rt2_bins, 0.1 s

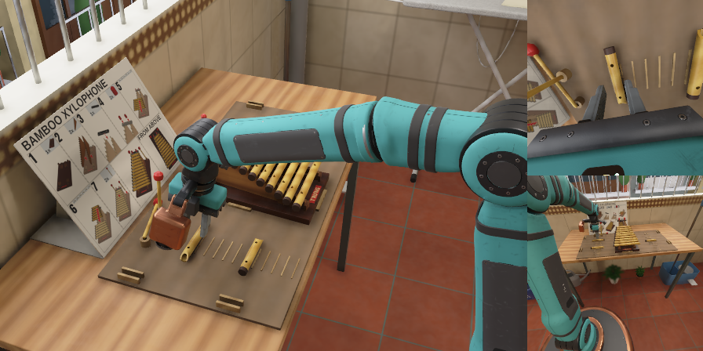R 693 -251 836, 14 -3 -99, -97 21 -14, 32. Camera 432 609 1646, 10 -79 -60, -99 -13 0

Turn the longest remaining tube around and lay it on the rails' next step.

0 128 128 122 128 128 128 180
